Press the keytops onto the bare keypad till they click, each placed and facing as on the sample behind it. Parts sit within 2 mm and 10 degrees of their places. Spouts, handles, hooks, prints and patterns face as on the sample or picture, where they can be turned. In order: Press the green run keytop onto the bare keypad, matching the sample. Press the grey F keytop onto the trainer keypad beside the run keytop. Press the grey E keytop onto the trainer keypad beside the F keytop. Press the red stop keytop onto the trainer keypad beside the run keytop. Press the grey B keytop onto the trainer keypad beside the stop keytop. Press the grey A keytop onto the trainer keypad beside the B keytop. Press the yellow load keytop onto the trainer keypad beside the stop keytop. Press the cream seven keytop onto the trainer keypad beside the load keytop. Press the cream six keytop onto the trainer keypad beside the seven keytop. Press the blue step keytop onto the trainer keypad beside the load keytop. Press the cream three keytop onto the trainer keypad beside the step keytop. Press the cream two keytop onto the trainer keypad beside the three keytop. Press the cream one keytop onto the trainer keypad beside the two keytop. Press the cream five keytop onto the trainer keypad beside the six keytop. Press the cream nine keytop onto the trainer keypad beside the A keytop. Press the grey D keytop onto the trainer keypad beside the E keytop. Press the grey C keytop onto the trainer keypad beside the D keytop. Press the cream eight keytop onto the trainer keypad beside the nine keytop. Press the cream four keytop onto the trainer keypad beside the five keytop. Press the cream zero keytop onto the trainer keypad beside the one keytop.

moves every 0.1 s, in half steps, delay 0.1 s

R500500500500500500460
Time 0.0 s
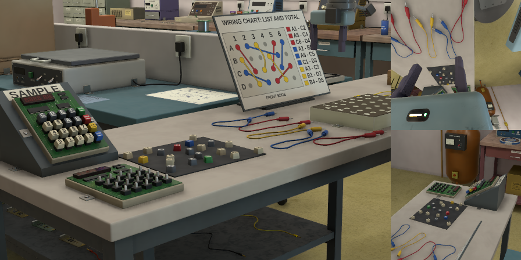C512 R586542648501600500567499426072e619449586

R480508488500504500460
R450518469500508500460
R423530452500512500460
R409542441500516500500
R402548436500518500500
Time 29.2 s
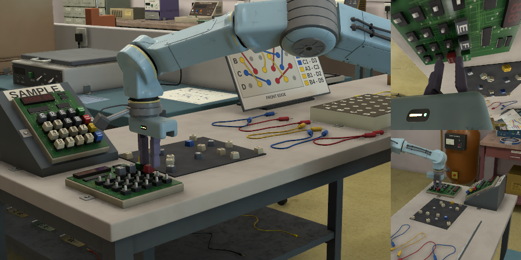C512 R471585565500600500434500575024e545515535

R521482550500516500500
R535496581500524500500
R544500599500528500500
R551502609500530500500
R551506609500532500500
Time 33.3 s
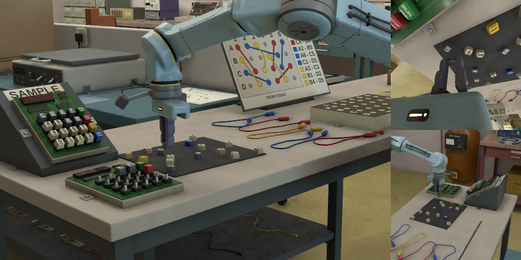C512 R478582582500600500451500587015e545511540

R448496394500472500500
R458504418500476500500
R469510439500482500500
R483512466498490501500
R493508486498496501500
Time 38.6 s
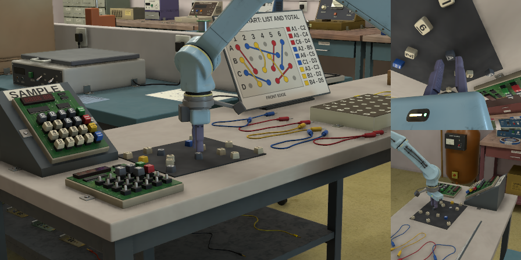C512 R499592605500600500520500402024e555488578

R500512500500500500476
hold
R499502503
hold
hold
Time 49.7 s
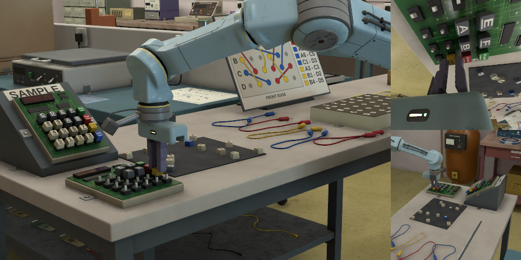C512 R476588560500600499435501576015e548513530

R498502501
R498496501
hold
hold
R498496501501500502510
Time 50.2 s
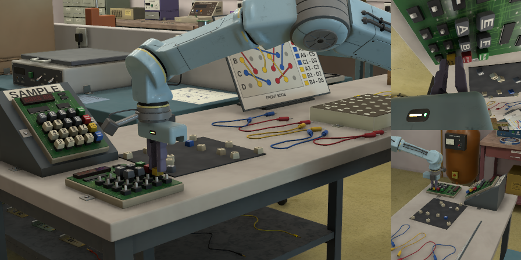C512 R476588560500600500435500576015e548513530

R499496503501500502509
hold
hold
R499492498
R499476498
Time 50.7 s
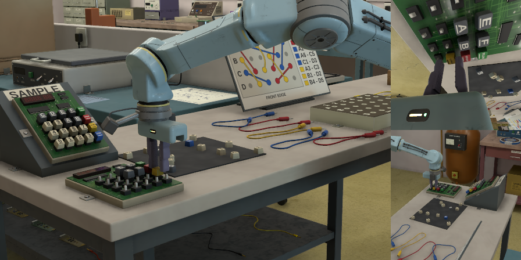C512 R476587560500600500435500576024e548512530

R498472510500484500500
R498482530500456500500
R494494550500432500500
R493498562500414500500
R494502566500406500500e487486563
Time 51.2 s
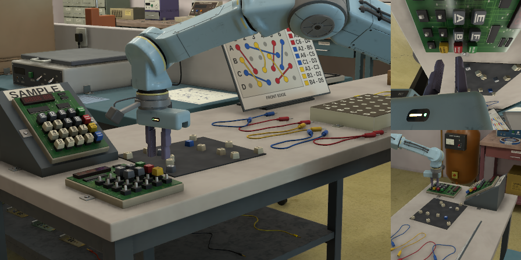C512 R475583568500600500411500546024e547507540

R492502567501402502500e487490563
R493504564501402502500
R494506566500404500500
R493506569503402501500
R494508566503402501500
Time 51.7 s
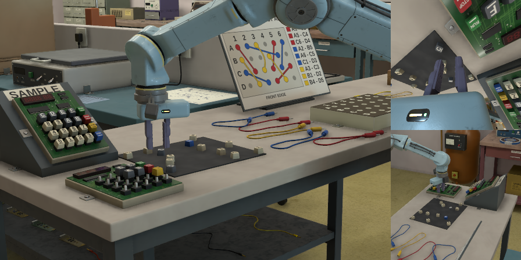C512 R473584587500600500410500456024e544505559

R494508566500402500500
R494512566500404500500
R494514566501402502500
R494514566501402502500
R494514566501404502500
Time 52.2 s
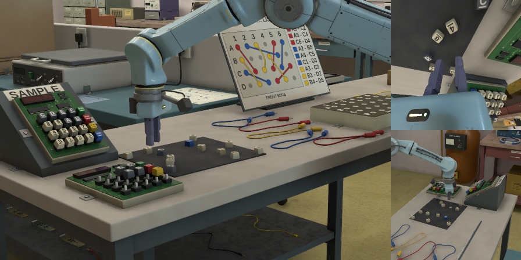C512 R472587605500600500483500401024e543508578

R493516564501406502500
R493514553500420500500
R495512543502438499500
R497510529501458502500
R498506514501478502500
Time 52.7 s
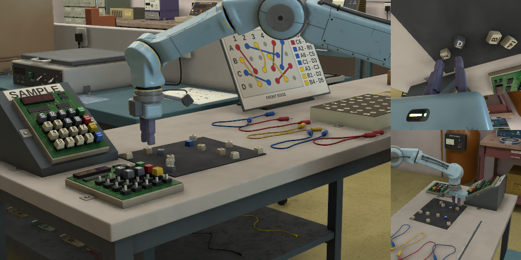C512 R470590620500600500554500416024e543515591

R500504504500492500500
hold
hold
hold
R500508500500498500500
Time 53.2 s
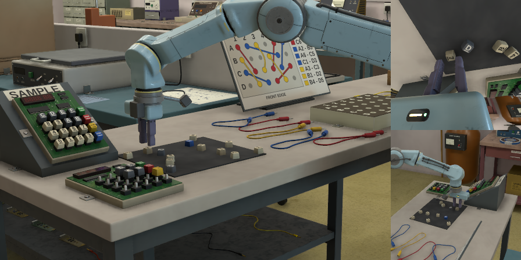C512 R470591621500600500560500420024e543516592

R500516500500496500500
R498518501
R498512501500498500476
R499506503
hold
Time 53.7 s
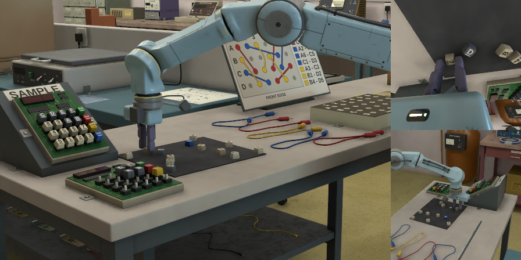C512 R470595621500600500562500421016e542518592

hold
hold
hold
hold
R500480500
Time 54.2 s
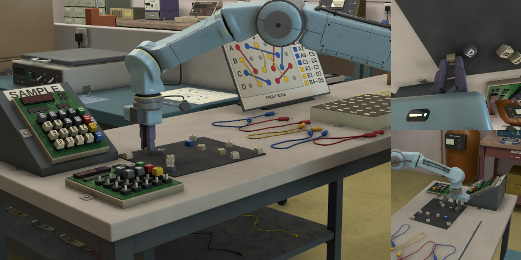C512 R470595621500600500562500421015e542518593

R501460497500506500500
R501462479500530500500
R500480457500558500500
R500486439500578500500
R504484433500588500500
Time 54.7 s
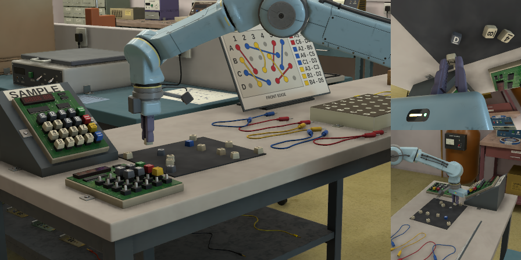C512 R470587613500600500527500404015e543511585

R503488431499594498500
R501490428499598498500e498488427
R501490428499598498500e499492424
R503490427499598498500
R504490428499598498500
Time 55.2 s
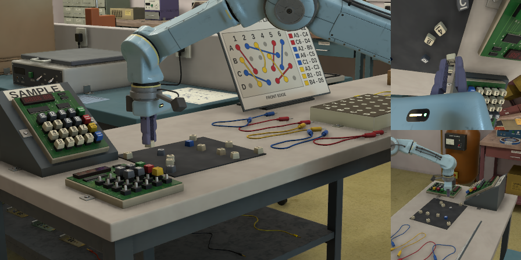C512 R470584593500600500439500421015e543507565

R502488429500598500500
R502488429500598500500
R504492428497598499500
R504498428497598499500
R502500429499598498500
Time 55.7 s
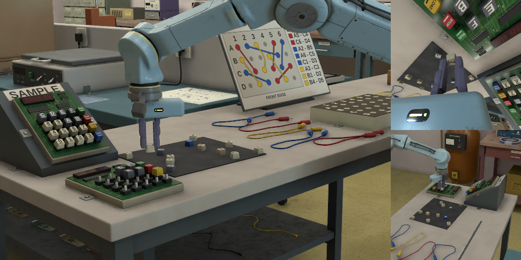C512 R471581576500600500400500493015e545506550

R502502429500596500500
R503502436500590500500
R502506447500574500500
R501514462499554498500
R502512477499532498500e502520477
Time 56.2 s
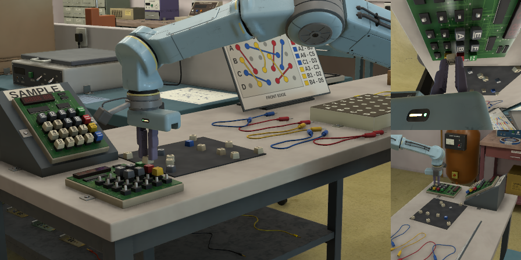C512 R471582558500600500427500568015e547511534

R501506488498514501500
hold
R499502503500502500500
hold
R500500500
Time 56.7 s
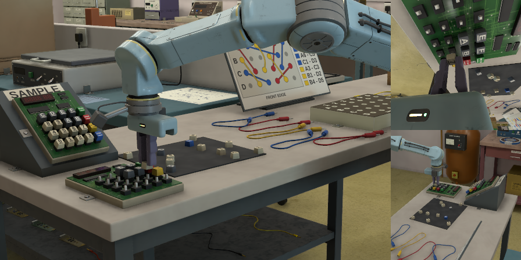C512 R471584556500600500435500576015e547514531

R500500500
R500508500
R500518500
R500522500
R500522500
R498530501
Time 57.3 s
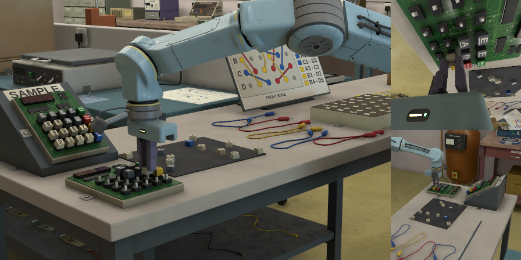C512 R471587556500600500435500576015e547516531

R496540500
R496548500
R496548500
R496528502
R498504501
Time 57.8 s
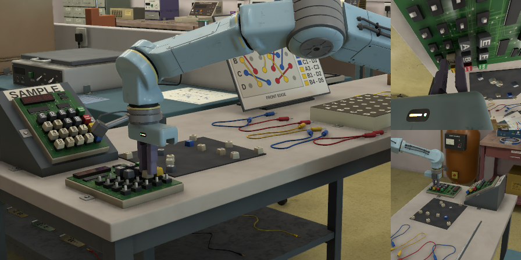C512 R471588556500600499435501576015e546516531

R499496503
hold
hold
R498496501501500502510
R498496501501500502509
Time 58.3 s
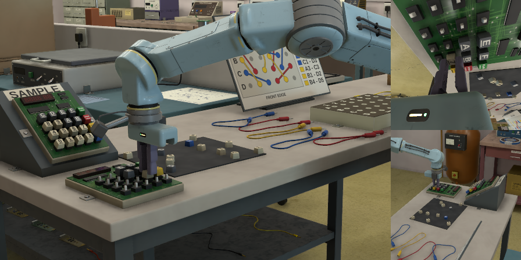C512 R471588556500600500435500576015e547516531

hold
hold
R500492500
R501478502
R507472510500486500500
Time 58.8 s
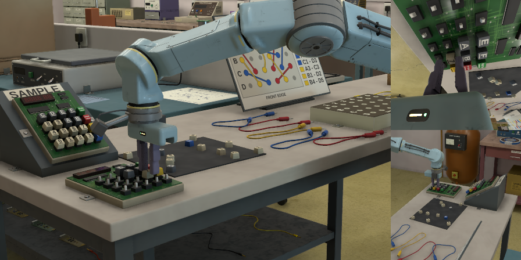C512 R471587556500600500435500576024e547515531

R520482530500456500500
R533494551500430500500
R543498561500416500500
R547500566502406499500
R548502567502402499500
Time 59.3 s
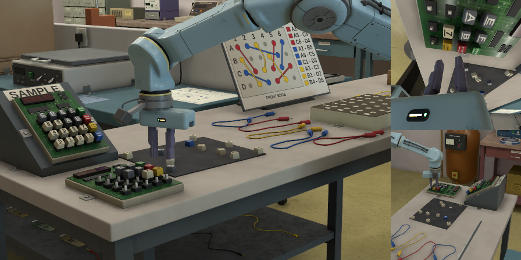C512 R479583568500600500404500529024e550501539

R547504570500400500500
R547506570501400502500
R550508571501400502500
R550510571502400499500
R551510573502396499500
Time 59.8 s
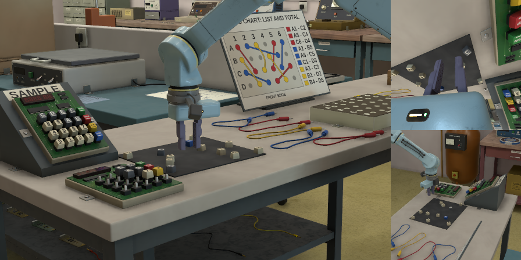C512 R493585587500600500422499438024e555487558

R550512571502396499500
R551514573503396501500
R549518574501398502500
R545518567500404500500
R536514553502424499500
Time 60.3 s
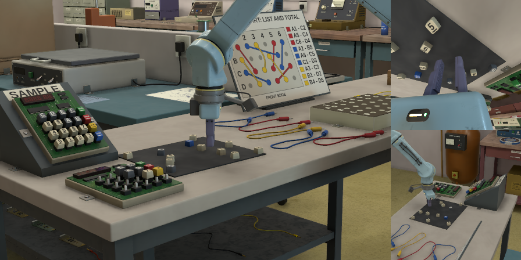C512 R506588605500600500499500400024e560481577

R528512537502446499500
R517508520500468500500
R507504510500484500500
R502502504
hold
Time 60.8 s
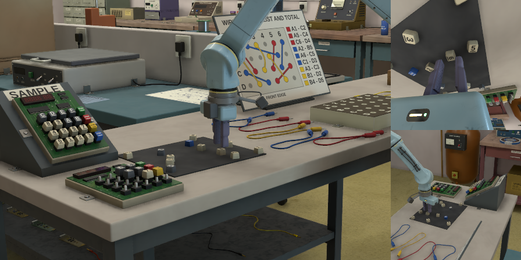C512 R513591614500600500545500411024e563480588

hold
hold
R500508500
R500514500500498500500
R500516500
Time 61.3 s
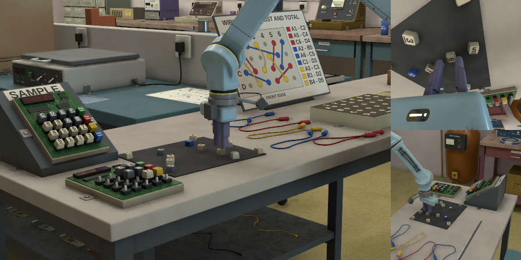C512 R513592614500600500545500411024e563481589

R498512501500500500476
R498506501
R498502501
hold
hold
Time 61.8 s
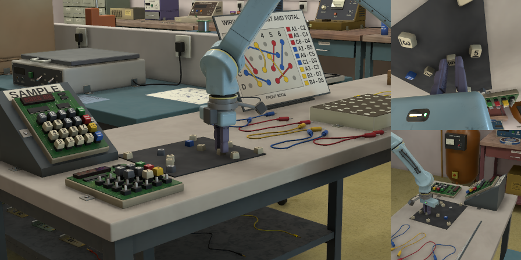C512 R512594614500600500545500411015e561482589

hold
hold
R500478500e509488491
R498460496500504500500e516480483
R484462477500530500500e504486464
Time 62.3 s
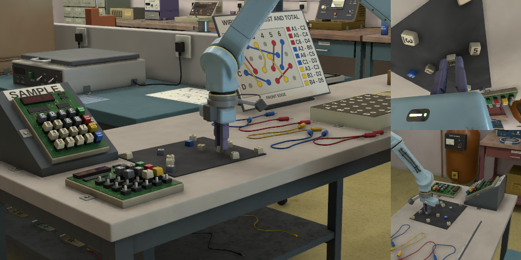C512 R512591614500600500545500411015e562481589

R465478453500562500500e487500444
R452486433500586500500e476512422
R447486424498598501500e473520413
R444486421497604499500
R443488419499606498500
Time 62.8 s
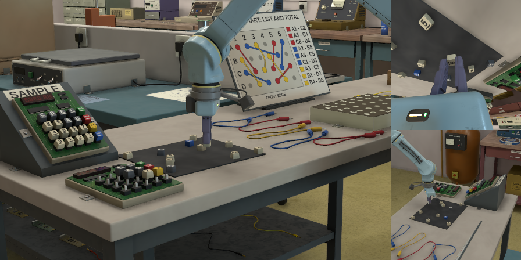C512 R501585599500600500475500403015e559482572

R444490421499602498500
R446492425500600500500
R446492425498602501500
R445492423498600501500
R446492426499598498500
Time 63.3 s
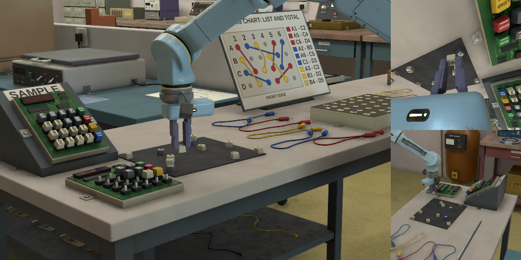C512 R485582577500600500405500467015e553493549

R448496430499596498500
R450498429498596501500
R450500429498594501500
R455504438500584500500
R465512453500564500500
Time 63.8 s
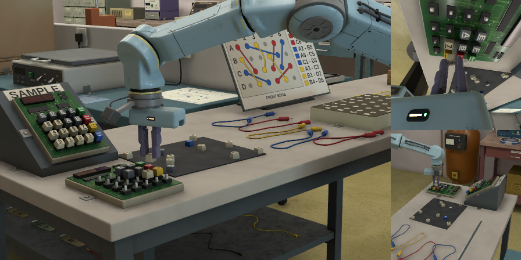C512 R470582557501600500420500559015e546513534

R476512467498544501500
R488510486498524501500
R495504496500510500500
hold
hold
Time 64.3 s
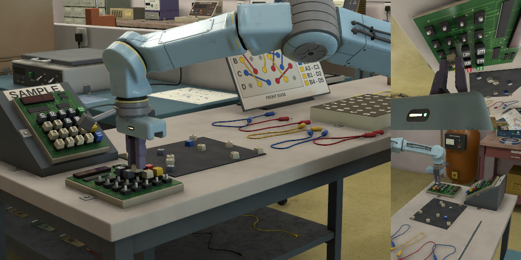C512 R466584552500600500435500576015e545518533

hold
R500510500500502500500
R500520500
R500524500500502500500
R498522501
R497530499
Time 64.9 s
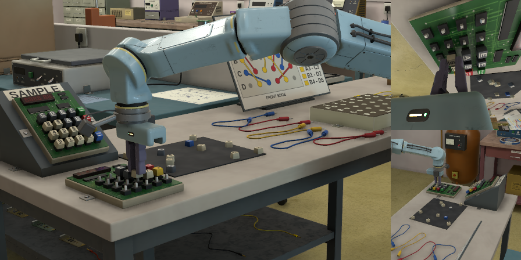C512 R466587552500600500436500577015e544520533

R495540498
R495548498
hold
R496524500
R498502501
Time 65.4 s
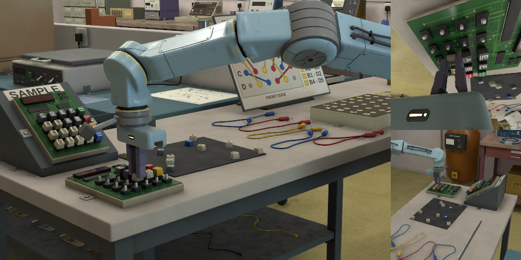C512 R466588552500600499436501577015e544521534

R498498501501500502500
R498496501
hold
hold
R498496501501500502510
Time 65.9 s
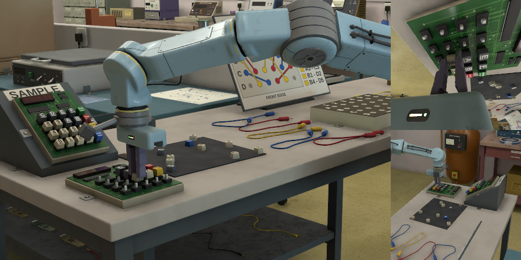C512 R466588552500600500436500577015e544520533

R498496501501500502509
hold
hold
R500492500
R500476500
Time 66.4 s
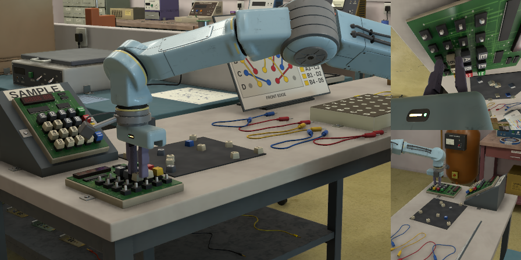C512 R466587552500600500436500577024e544520533

R506472521500510500500
R518482558499526498500e504482507
R528494594499540498500
R535502617500552500500
R540504626500558500500
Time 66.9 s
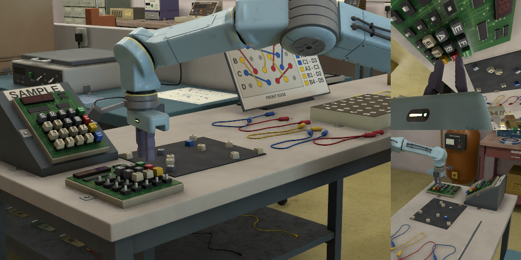C512 R471583567500600500455500590024e545516535

R541504627500558500500
R539508628500558500500
R540512630500558500500
R539514628500558500500
R541514627500558500500e481522564
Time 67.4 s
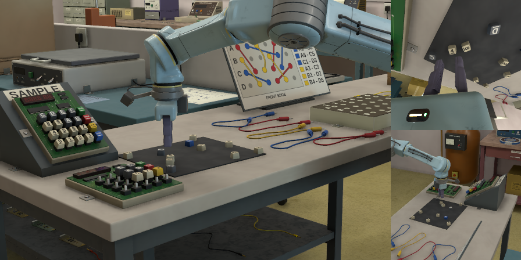C512 R484585606500600500516500599024e541515550

R541518627500558500500e481530568
R538520622500554500500e483532572
R532518607500548500500
R526516581500536500500
R517512554502524499500
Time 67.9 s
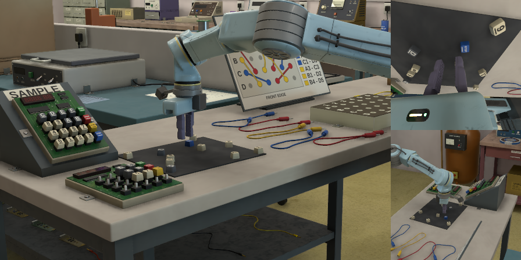C512 R494590635500600500558500582024e538521566

R507506528500512500500
R502504508500504500500
R501502502
hold
hold
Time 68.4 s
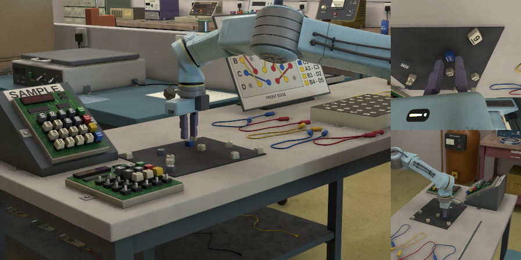C512 R495591640500600500564500576024e537524571

R500508500500498500500
R500514500
R501516502500498500500
R500512500500498500476
hold
hold
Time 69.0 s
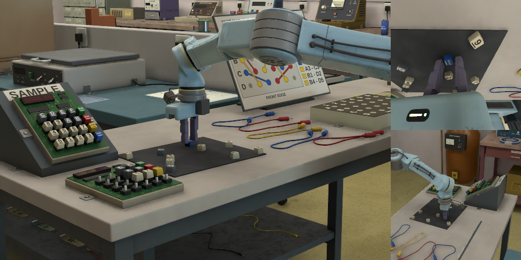C512 R495594640500600500563500578019e537525571

R499500498
hold
hold
hold
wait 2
R500478500
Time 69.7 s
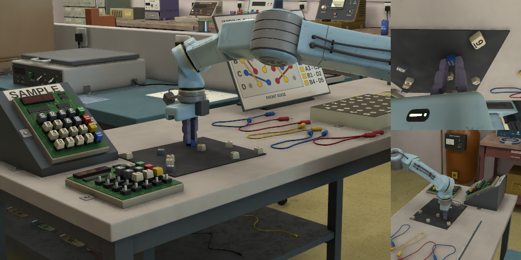C512 R495594640500600500563500578015e537525571

R499460494500498500500
R494462462500482500500
R487476426500466500500
R483482396502452499500
R482484381500446500500
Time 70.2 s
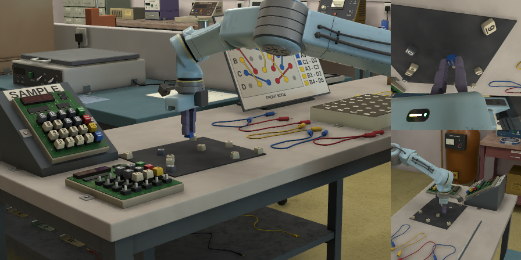C512 R493587629500600500548500588015e539517560

R481486375500442500500
R482488377500442500500
R479490376500444500500
R479492376500444500500
R480496378500442500500e526488437
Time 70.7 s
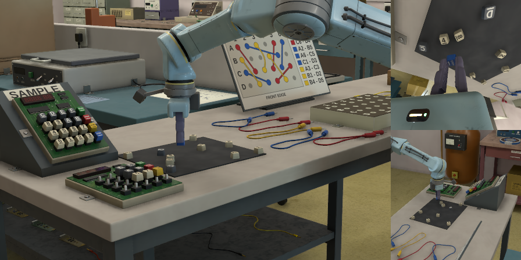C512 R487583594500600500495500600015e546508540

R482496377500442500500
R481494379500444500500
R482492386500448500500
R485500409500458500500
R490508436500470500500
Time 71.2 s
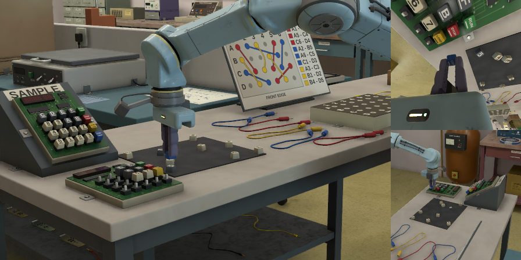C512 R481582562500600500445500584015e552507527

R494512462500482500500
R498508483500492500500
hold
hold
R500500500
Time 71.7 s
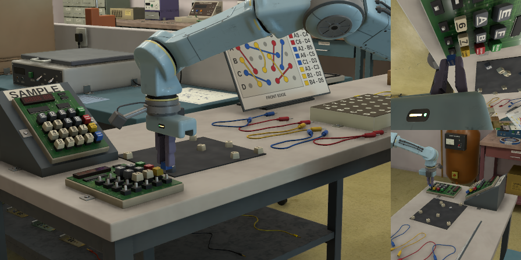C512 R480584555500600500436500576015e553507525

hold
R500502500
R500510500500498500500
R499520498
R499522498500498500500
R500522500
R498528501
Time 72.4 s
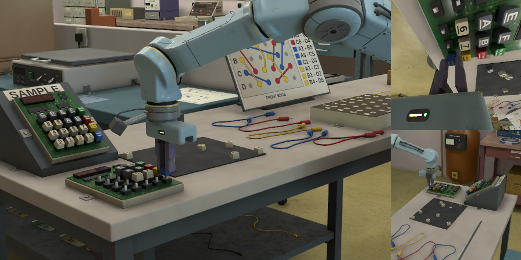C512 R480588555500600500434500576015e552510525

R497540499
R496548500
hold
R497524499
R498502501
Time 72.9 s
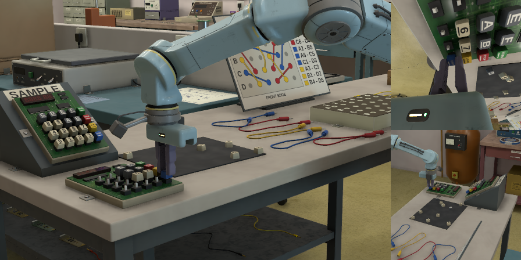C512 R480588555500600500434501575015e551510525

R499498503
R499496503
hold
hold
R498496501500500500510
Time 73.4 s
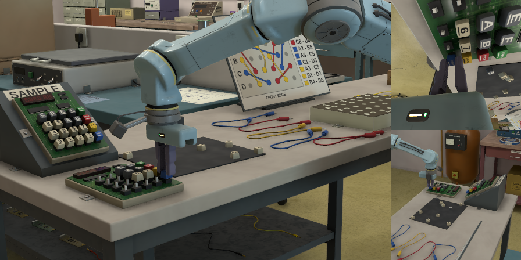C512 R480588555500600500434500575015e552510525

R498496501500500500509
R500498500
hold
R500492500
R500476500
